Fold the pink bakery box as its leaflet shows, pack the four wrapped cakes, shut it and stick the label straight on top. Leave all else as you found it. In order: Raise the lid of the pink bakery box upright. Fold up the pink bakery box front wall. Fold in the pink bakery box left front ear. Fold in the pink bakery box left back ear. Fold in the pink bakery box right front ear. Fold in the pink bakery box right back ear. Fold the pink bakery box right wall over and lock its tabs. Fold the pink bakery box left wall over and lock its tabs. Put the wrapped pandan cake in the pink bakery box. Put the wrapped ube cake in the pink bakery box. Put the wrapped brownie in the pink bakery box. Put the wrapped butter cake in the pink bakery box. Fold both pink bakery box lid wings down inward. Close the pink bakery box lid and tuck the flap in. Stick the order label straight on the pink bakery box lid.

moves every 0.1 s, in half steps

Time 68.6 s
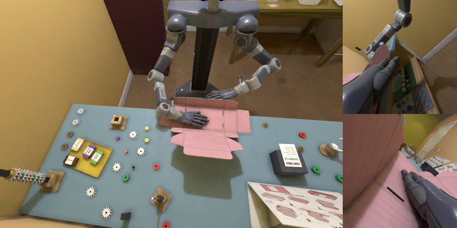C560 R519730365536593496592463488030t553606573i524646593m502656599r481645597l460624585e457702440 L564719393471592475596529494029t555396574i527357597m504347602r482355597l467381590e657699454

Ri504494508r501498503 L500482411451516484500l493497496
Rt503497503i504493508m504494507 L502494417460516485500l492497496
Rt502499500i503494507m504494507r502497504 L502502429470512487500l491498496
Rt500501498i503493507m504494508 L502510443479508488500l493498496
Ri503494506m504493508 L500516457488506489500r498501501l498500499
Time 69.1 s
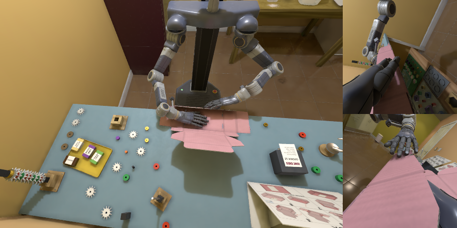C560 R519730365536593495593464488031t556603575i526644597m503655601r481645597l460624584e457702440 L563718374476584452596512474029t555396574i527357597m504347602r485353595l457376583e654695441

Ri504494505r502497503 L501514474494502494500l502501501
Rm504495506r502497503 Lr496502502
Ri503495505m504495506r502497503 Lr496503503l502501502
Ri503494506m504493507 Lr496504504
Rm504491509r502497503 L504504501m499502502r496504504
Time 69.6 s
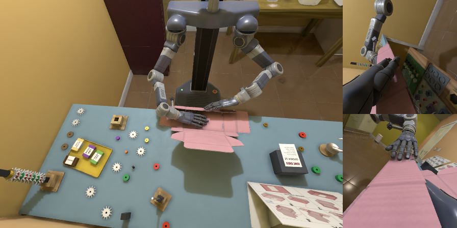C560 R519730365536593495592464488030t556604575i527643597m504654601r482645597l460624584e457703440 L563719372476583450595511472029t555396574i527357597m505346601r484354595l460377585e653695439

Ri502494506m504492508 L519500515506494502500r495504504e514498519
Ri502494506m504494506r503497503 L533496534514488507500m499502502e523504542
Rm504493506r502497504 L535488552522484510500r497504504e523508552
Ri501494507r502498503 L527480564531482511500m500499500r499504505e522504551
Rm503493507r502497504 L529464572539480507500r499503504e527486539
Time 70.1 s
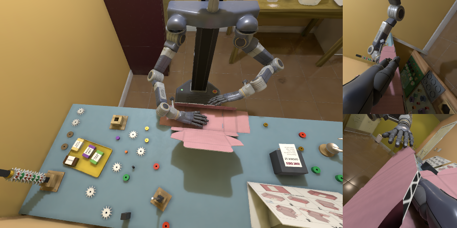C560 R519730365536593495592464488029t556604575i528643597m505653601r483644598l460624584e457702440 L570715385474589464596523486029t555396574i527357597m504346602r481356599l460378585e658696449

Ri500495506m503494507r501498503l500501499 L538452573545480504500r500502503e532466531
Ri500496505m503494506 L551454568550480497500m500499499
Rm502493508r501498502 L561464563552484491500m500499498r501499499
Ri499496504m502493507r500499501 L568474557552486487500r502498497
Rm502493508 L571478552550488483500e527442513
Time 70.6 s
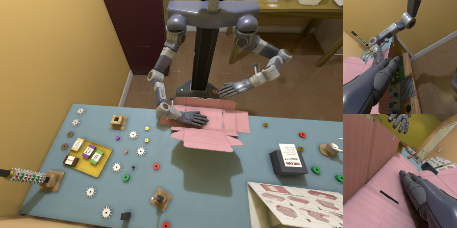C560 R519730365536593495593464489030t556604575i528643597m505654601r483645598l460625583e457702440 L586705404483599503598516512029t555396574i527357597m504348604r482357599l460378585e667685457

Rr500498502 L569478544549486480500m500499498r501498498e524436507
Ri499495505 L565478536551484478500e519440501
L563484528551484478500e513444494
Ri498496505m501492508r500498502 L562494520549484477500e510448492
L551502510546482478500
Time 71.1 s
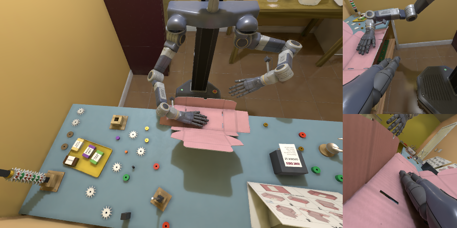C560 R519730366536593495593464489030t556604575i528643597m505654602r483645598l460625583e457703440 L604701413498589546595487528028t555396574i527357597m504349605r482355597l460378585e671669458

Rr499498502 L536506500542480477500m500497497
Ri498497504 L511512483538482475500
L488516471533484479500m500497496
Ri499496504 L487510477519490486500m500498497
Lm500500499
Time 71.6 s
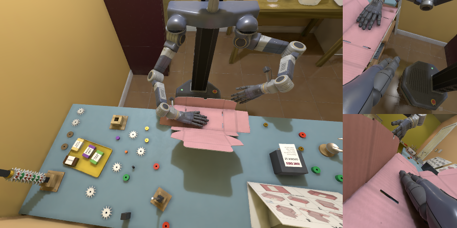C560 R519730365536593495593464490030t556604575i527644597m505654601r482645597l460625583e457703440 L606703409504572570586462534029t555396574i527357597m504346601r482355597l460378585e668663446

hold
Ri498496503m501492509 Lm500501501
Ri498496504 L499500494
Rm502492509 L499506466500504500500e485494466
Ri499495505 L497508436500508500500e471492439
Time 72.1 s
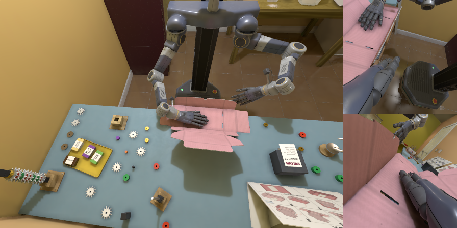C560 R519730366536593495593464490030t556604575i526643597m504654602r482645598l460625583e457702440 L606704404506572569587462532029t555396574i527357597m504347602r482355597l460378585e667662443

Rm502493508 L493502423500508500500e462494431
Ri499496505m502492509 L488492427e460494437
Rm502491509 L477482437e460486442
Ri499495505m502489510 L463478444m500499499e456488444
Ri499495505 L447480457503496499500e455492448
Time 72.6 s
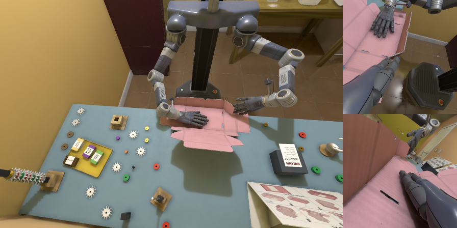C560 R519730366536593495593464490029t556604575i527643598m504653602r482644598l460625583e457703440 L600700386507571570588462530028t555396574i527357597m504347603r482355597l460378585e656659426

Ri499496504m502493507 L435482475507492500500e462490460
Rm502493507 L428480503512490501500i500501501
Rr501499501 L428478524513488499500
R498512503 L433492539510490499500
L441508545507492500500i501499500e500510500
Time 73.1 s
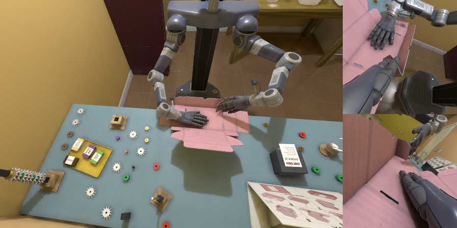C560 R519730366536593495593464490030t556604575i527643597m505654602r483645597l460625583e457703440 L580697390501564577584458534028t555396574i526359598m504346602r482355597l460378585e650659419

Rr500499501 L454516547510490499500e507510507
L471516543513488499500i501499499
L485510526510492499500i502498498
Rr500499502 L497502505i501498498
Ri499497504m501492509 L512492482494506501500i500499499m501501501
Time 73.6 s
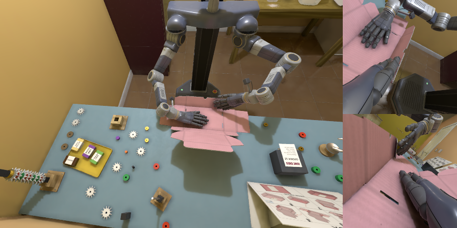C560 R519730366536593495593464490030t556604575i527643597m505654601r482645597l460625583e457703440 L575699397497559581582456536030t555396574i528356596m504346601r482355597l460378585e651662421

L527486460486512503500i499500500
Rr500500501 L536494447486510500500i499499499
Ri499497503 L543504442486508500500i500501500e484490484
Rm501492508r500499501 L559510441482508502500i500501500e493490493
L575512442474510499500i500501501e503488502
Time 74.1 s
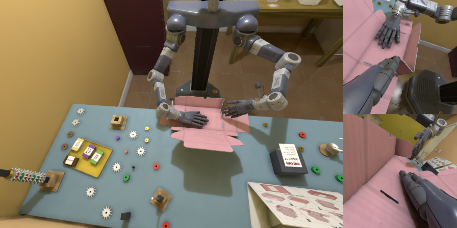C560 R519730365536593495593464490030t556604575i527643597m504654602r482645598l460625583e457702440 L588699381503571570586462535029t555396574i527357596m505347602r482355597l460378585e649659418

Ri499496504r500498502 L592514439462514499500e512488511
Rm501491509r500499500 L601514435455518499500e519490515
Rr500499501 L592516427455518499500e511494509
Rr500500499e503494495 L574522417457514500500e497502498
L542532405457506500500e486512488
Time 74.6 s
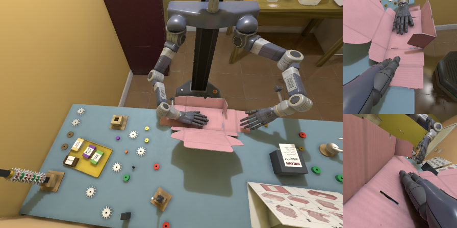C560 R519730366536593495593464490029t556604575i527643597m504653602r482644599l460625583e457703440 L613705358510593536590477536029t555396574i527356597m505347602r482355597l460378585e651657421

Rr500500498e497488493 L510540399456498502500e481522482
Ri499497503r500500498 L480544412463492504500e478530483
Rr500500498 L460542434473488508500e481530485
Rr500501497 L443536467483490511500
Rr500502496 L438526495491496511500
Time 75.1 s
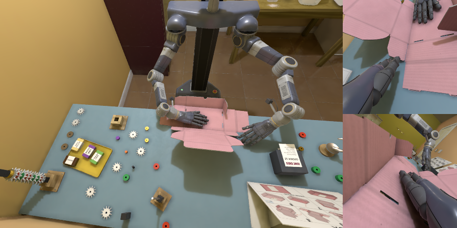C560 R519730366536593495593464490029t556604575i527643597m504653602r482644598l460625583e457702440 L604717340502599512588492546029t555396574i527356597m505347602r482355597l460378585e647664417

Ri499497504r500502495 L458514505
Rr500503494 L483502503
Rr499504493
Rr500500501 Li501499499
Rr500498504
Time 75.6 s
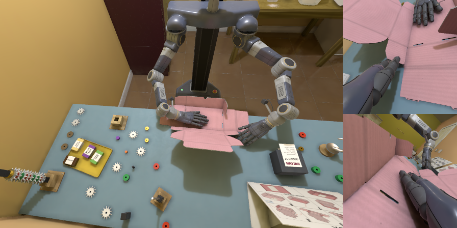C560 R519731366536593495593464490030t556604575i527644597m504654601r482648593l460625583e457702440 L601718340501599510588494547029t555396574i526356597m505347602r482355597l460378585e647667418

Li502499498
Rr500498503 Li502499498
L496498502
Li501500499
Rr500500499
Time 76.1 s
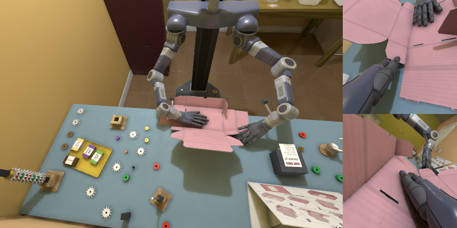C560 R519730366536593495593464490030t556604575i527644597m504654601r482646597l460625583e457702440 L600718340501599510588494547029t555396574i527357596m505347602r482355597l460378585e647667418

Rr500501499 Li501501501
Rm501491510r500500499 Li500501501
Rr500499501 L498490513503500499500
L498476535508502496500
Ri498496504m501491509 L501466549508506491500i501500501
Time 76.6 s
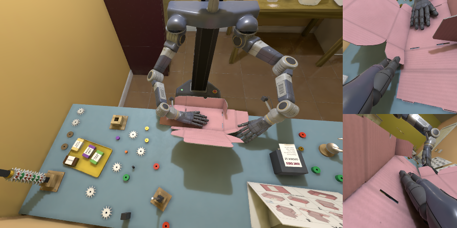C560 R519731366536593495593464490030t556604575i527644597m504654601r482646596l460625583e457702440 L600714345503599514589491545028t555396574i526358597m505347602r482355597l460378585e648665419

Rm501490510 L509464552506514492500
L500460558508508488500e520466516
L477456571516492480500i501499499e517446511
L454456580519478475500i501498498e503440502
Ri499497504 L437462576518472476500e492442494
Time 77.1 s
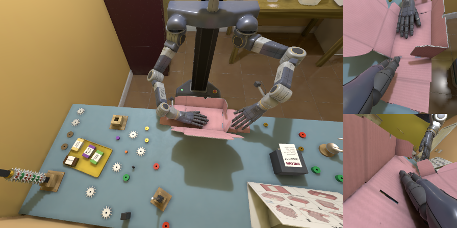C560 R519730366536593495593464490030t556604575i526643597m504654602r482645597l460625583e457702440 L595703364519595527582470549029t555396574i527356597m505347602r482355597l460378585e653653423

L424472563512470482500i501499498e482448488
L415484544503472488500i501498497e470460477
Ri499497503 L413492519498476492500i501498498e457476467
Ri499496503m502490510 L417498488496480495500i501499499e446482459
L426508474493484496500i500502502m500499499e443488459
